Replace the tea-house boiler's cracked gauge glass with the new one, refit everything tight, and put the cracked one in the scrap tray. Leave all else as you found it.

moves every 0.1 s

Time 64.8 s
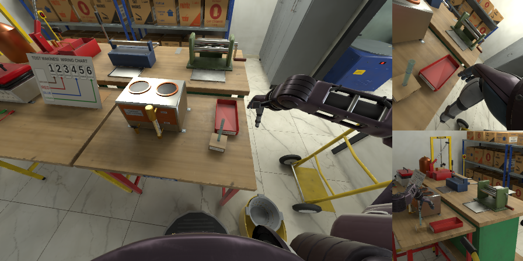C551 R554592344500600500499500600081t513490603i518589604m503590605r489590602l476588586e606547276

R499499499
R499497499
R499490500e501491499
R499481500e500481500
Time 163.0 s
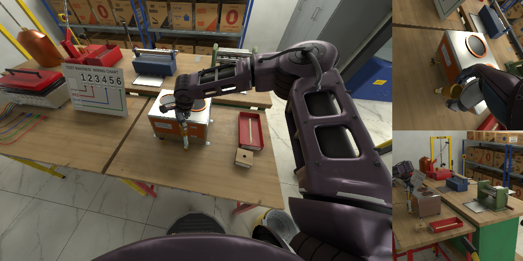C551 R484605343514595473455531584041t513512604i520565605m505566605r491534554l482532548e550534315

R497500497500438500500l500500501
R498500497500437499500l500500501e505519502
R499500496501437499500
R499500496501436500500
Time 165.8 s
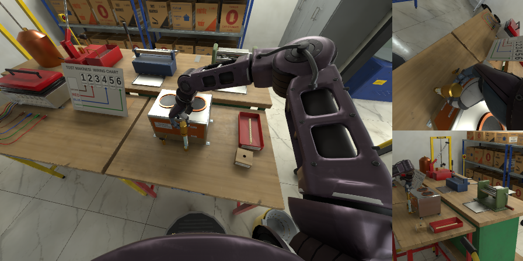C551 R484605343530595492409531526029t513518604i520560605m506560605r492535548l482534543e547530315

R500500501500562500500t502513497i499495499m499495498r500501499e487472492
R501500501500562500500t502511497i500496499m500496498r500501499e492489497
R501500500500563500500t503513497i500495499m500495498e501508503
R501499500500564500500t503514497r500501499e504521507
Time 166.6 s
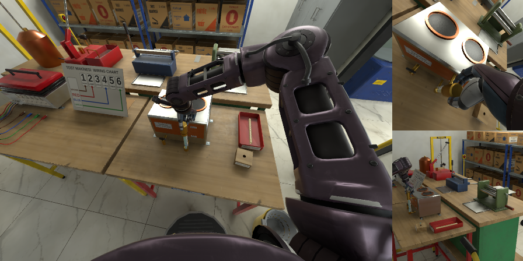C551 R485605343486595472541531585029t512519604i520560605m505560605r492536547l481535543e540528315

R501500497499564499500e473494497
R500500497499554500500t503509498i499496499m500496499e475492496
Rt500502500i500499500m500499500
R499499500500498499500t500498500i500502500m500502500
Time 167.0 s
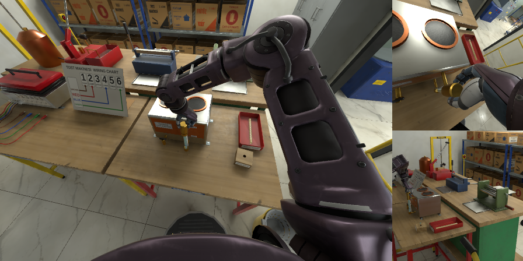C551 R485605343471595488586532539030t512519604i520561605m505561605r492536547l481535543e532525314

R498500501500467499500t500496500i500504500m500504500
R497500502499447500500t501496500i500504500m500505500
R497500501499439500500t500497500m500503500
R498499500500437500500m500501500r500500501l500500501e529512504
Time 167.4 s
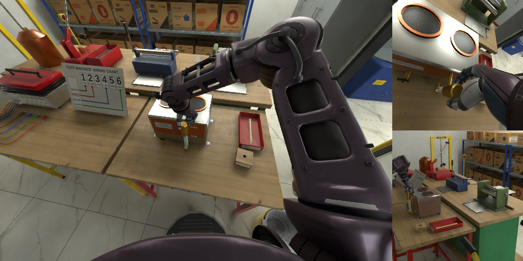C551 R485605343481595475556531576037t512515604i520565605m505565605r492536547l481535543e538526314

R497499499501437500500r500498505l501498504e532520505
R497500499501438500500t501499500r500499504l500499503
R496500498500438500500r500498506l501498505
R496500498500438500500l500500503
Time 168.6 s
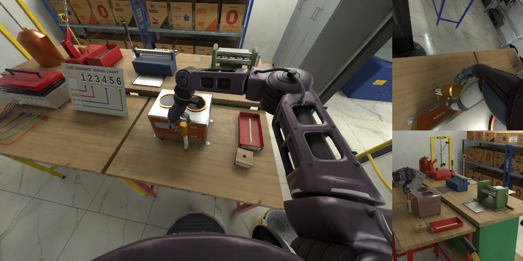C551 R484605343526595516418531452040t513513605i520565605m505566605r492534555l482533550e547546317

R501500497500436499500e468478500
R501498498501436500500t500510500i500491500m500491500e467472498
R502499498501437500500t500511500i500489500m500489500e470476496
R502499499500447500500t500503500i500497500m500497500e476484496
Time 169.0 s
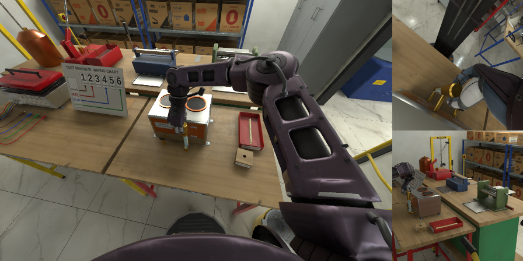C551 R485605343507595530475531408032t513517605i520561605m505562605r492534555l483533550e535537317

R501499499500469499500t500505498i499500499r500500499l500500499
R500500500500489500500t500511497i499497499m500500499r500500497l500500498
Rt500514496i499494498m500496498
Rt500512497l501500498
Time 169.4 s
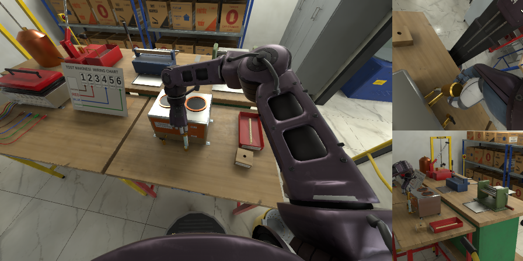C551 R485605343495595530512531406030t514519604i520562605m505561605r492534554l482533549e532535316

R499499498501502499500t500513497i499491498m500494498r500500498l501500498
R498499498501520500500m500494499r500500498
R497499499501543500500t500514497r500500498l500500498e509495500
R497499500501559501500r500500498l500500498
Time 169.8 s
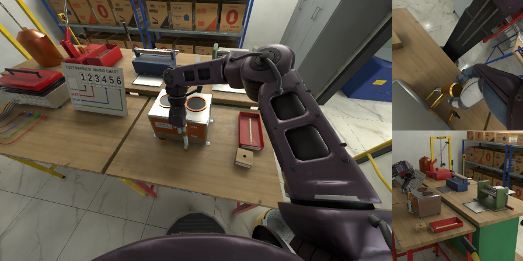C551 R485605343504595531486531406029t512519604i520560605m505560605r492534551l483533547e534535316

R497499501501563500500e523499500
R497499501501564501500r500500498l500500498e529503500
R498499501501564501500e527500499
R499499501501564501500e522493497
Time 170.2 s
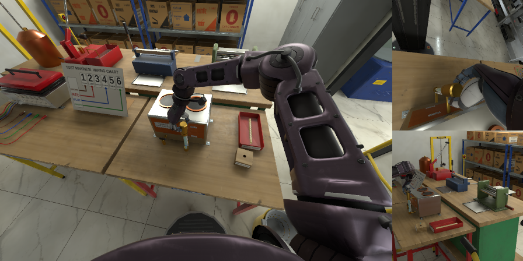C551 R485605343527595517418532452029t512519604i520560605m505561605r492534549l482533544e543535316

R499499502500564501500e515486495
R499499502500564501500t503514497r500501499l500501499
R499499501500563500500
R500499501500562500500
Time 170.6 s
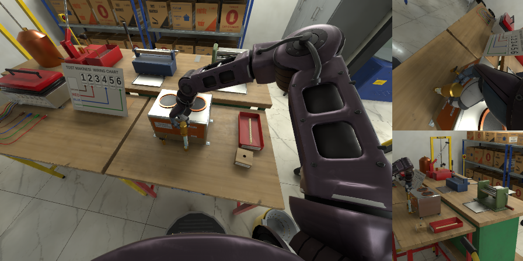C551 R485605343529595491411531533029t512519604i520560605m505561605r492534548l482533543e545526314

R500499500500560500500e473465487
R501499500501560500500r499501499l500501500e481481492
R501499499501561500500e494500500
R501500499500564500500e503517508
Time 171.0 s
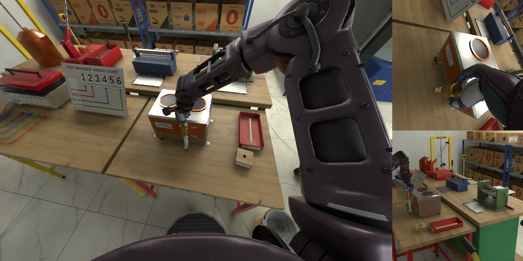C551 R485606343516595474456530584029t512519604i520560605m505561605r492535547l482534543e539518311

R501500499500564501500e506529512
R502499498500565500500e499528511
R502499498500566500500
R501500497500565500500
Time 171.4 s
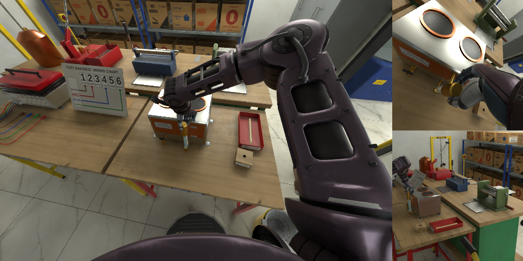C551 R485605343489595472538530588029t513519604i520561605m505560605r491535547l482535543e538527314

R500500497500563500500t502513497i500493499r500501500e473496497
R500499497500546500500t502506499i500497500m500497499
R499499498500520500500t500499500i500501500m500501500r500499500
R499499499500487500500t500497500i499502500m500502500r500499500
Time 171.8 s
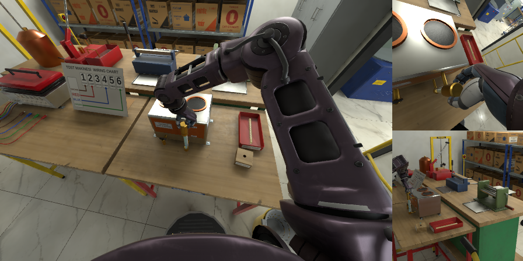C551 R485605343473596488587529540030t512519604i520561605m505561605r491536547l482535543e531526314

R499500501499459500500t501495500i499504500m500504500e511496500
R498499501499443500500
R497499501500437500500t500496500i500502500r500500501l500500501e527506503
R496500500500437500500t500498500r500499503e532516505
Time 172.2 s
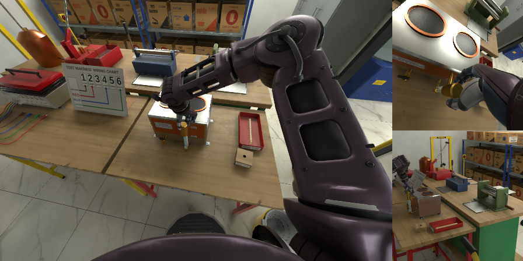C551 R485606343487595473543530585038t513514604i519565605m505565605r491535548l482535543e538526314

R497500500500437500500l500499504e533522505
R497500499500438500500r500499506l500499503
R497500498500437500500
R497499497499438499500l500500501
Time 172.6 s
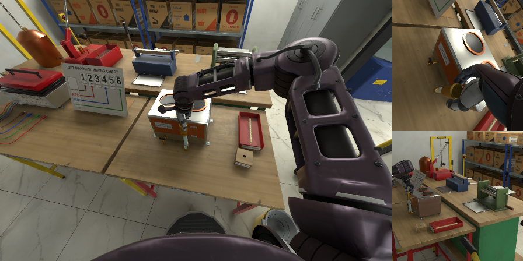C551 R484605343513595473461530587039t513513604i520565605m505565605r492533553l481534547e549533315

R497500497499438499500r500500502l500500501
R497500498500438500500
R498500497500437500500l501500501e501519503
R499500496500437499500l501500501
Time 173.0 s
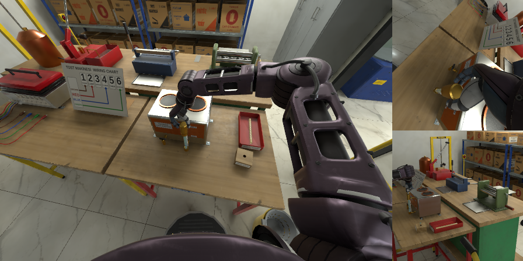C551 R484605343529595489412531536040t513513604i520565605m505565605r492533555l481534548e552541316

R499499496500437499500l500500501e489513503
R499500496500437499500l500500501e485514503
R500499496500437500500e480504503
R501500496499436499500e474489501
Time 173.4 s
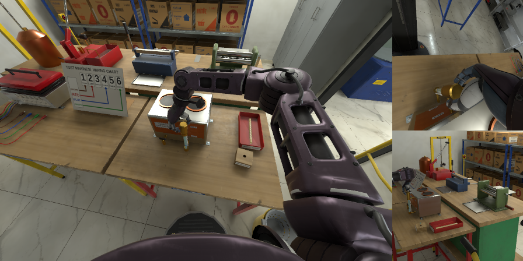C551 R484606342526595518422532446040t513513604i520565605m505565605r492533555l482534549e546546317

R501499498500437499500t500501500i500499500m500499500l501499501e469476499
R501499498500437499500t500511500i500489500m500489500e468475497
R502499498500436500500t500505500i500498500m500498500e470477496
R502499499500452500500t501500500i500496500m500496500e480484496
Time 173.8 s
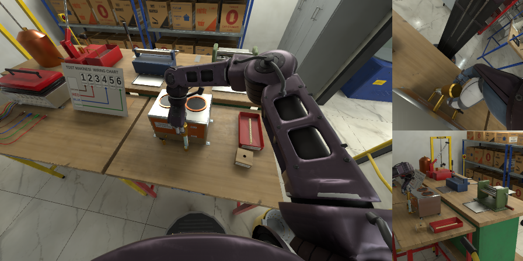C551 R485605342503595531492532405031t513517605i520560606m505560606r492533555l482533550e535537317

R501500499500476499500t499503499i500498499
Rt500510498i500494499m500495499r500501499l500500499
Rt500516497i499492499m500493498r500500497l500500498
Rt501516497i499492499m500493498
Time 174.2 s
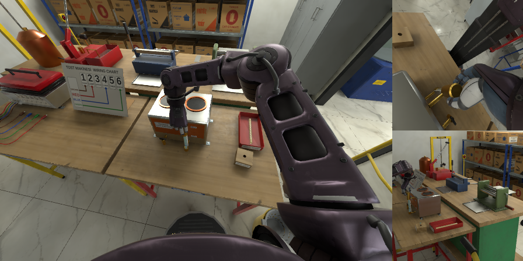C551 R485606342497595531512531406030t513517604i520560605m505559605r492534555l482533549e532535316

R499499499500506500500i499492498l501500498
R498499499501527500500m500492498r500500498l501500498e505497500
R496500500501549500500r500500498
R496500500501561500500r500500498l500500498
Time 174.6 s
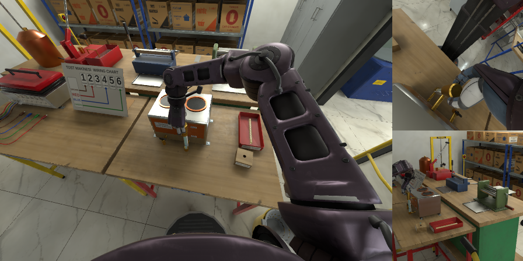C551 R485606342508595531481532407029t512518605i520559605m506559605r492533552l483533546e534535316

R496500501500565501500e524502501
R497500502500564501500t502511498i499495499m499495498r500500498l500500498e528503500
R497499503500564501500t502513497m499494498r500500498e525503500
R498499503500563500500t502514497i499494499r500501498l500501499e520494497
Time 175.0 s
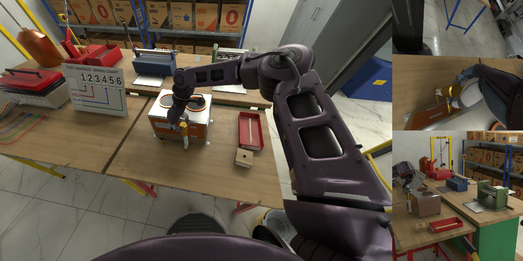C551 R484606343527595516420531448029t513518605i520559605m505559605r492533550l482533545e543535316

R499499503500564500500t502516496i499492498m500493497l500501499e516492497
R499499502500563500500m500493498
R499499502500564500500r500501499l500501499
R500499502500562500500e487468491
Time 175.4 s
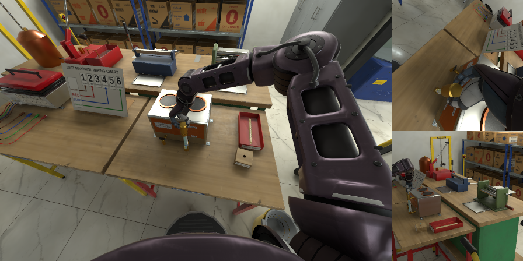C551 R484606343528595486413531539029t513518605i520559605m505559605r492534548l482534543e546528314

R501499501500562500500e492481494
R501499500500562500500e500501500
R502500500500564500500r499501499l500501500e505519506
R502500500500565500500e505526508
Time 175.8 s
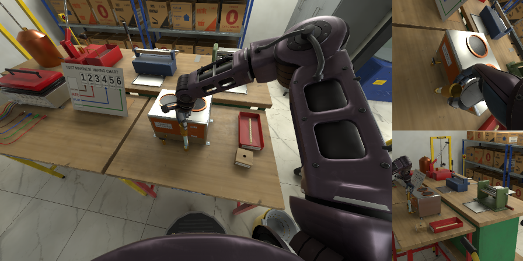C551 R485606343511595471463531588028t512518604i520559605m505559605r492535548l482535543e545526314

R502499499499564500500
R502499499499564500500e481501502
R502500498499565499500e473492499
R501499497499565499500e470489497
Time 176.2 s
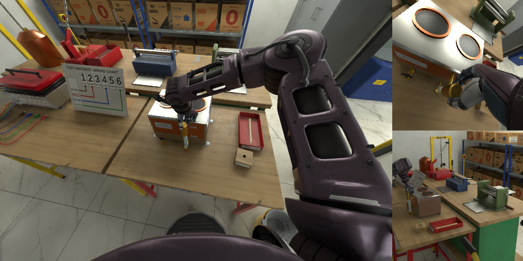C551 R485606344481595475553531578028t512518604i520558605m505559605r491536547l482535543e540529315

R501499497499560500500t503512497i499495499m500495498e472490496
R500499498499538500500t501504500i500498500m500498500
R499499499499508499500t500499500i500501500m500501500
R498499501499475499500t500497500i500503500m500503500
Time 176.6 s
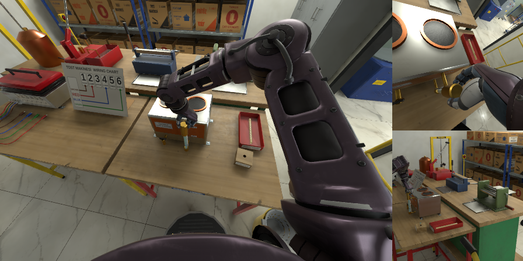C551 R486606343471595488586531541031t511516605i520560605m505559605r491536547l482535543e533526314

R497500501500452500500t501495500i500505500m500505500e514497500
R497500501500440500500i500505500m500506500r500500503l501498502
R497500500500438499500t501498500r500499503l500499502e527510503
R496500499500437499500r500499506l500499504
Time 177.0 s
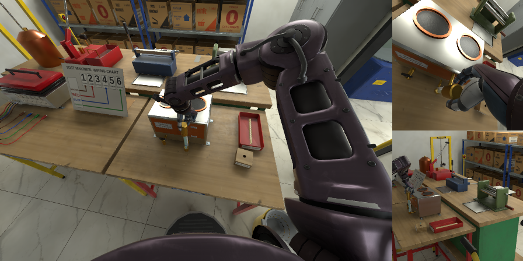C551 R485606344488595471534531589041t512512605i520565605m505565605r491535549l482534544e540527315

R496500499500437500500r500500504l500499502
R496499498500437500500t500501500r500500503l501498503e521511501
R497500497501438500500m501499500r500500502l501499503e518512501
R497500497501438500500l501499502
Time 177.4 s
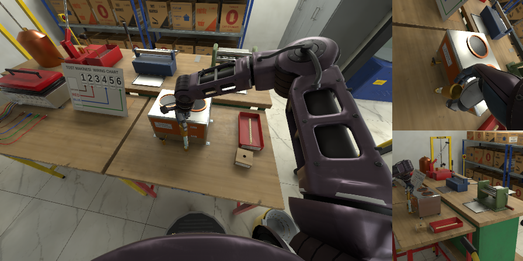C551 R484606343515595473453531583040t512513605i520565605m505566605r491534553l482532548e549533315

R498500497500438500500r500500501
R498500497500437500500r500500501l500500501
R498500497500437500500
R499500496501436500500r500499501e493521504
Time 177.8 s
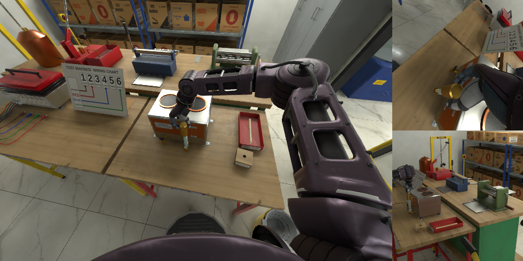C551 R484606343530595494407531518040t512513605i520565605m506565605r491534555l482532550e552542316

R499499496501436500500e487511503
R500499496501437500500e483508503
R500499496500437499500e476496502
R501501496500437499500e472484500
